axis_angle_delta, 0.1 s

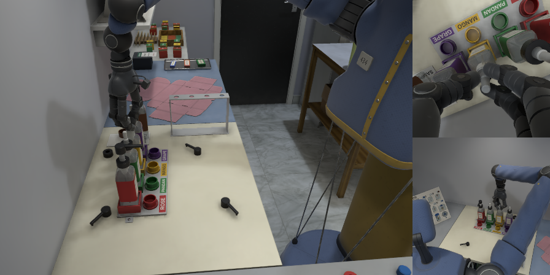R 855 -203 203, 1 2 -100, 63 77 2, 0, tips 0 -12 176, 15 12 177, -15 10 177. Base. Camera 848 684 710, -22 -80 -55, -96 26 0

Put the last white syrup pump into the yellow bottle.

position: -0.1 0.0 -0.1; gripper: 0.0; thumb: 0.0 0.3 -0.1; index: 0.0 -0.2 -0.1; middle: 0.0 -0.2 -0.1
base: 0.0 0.0 0.0
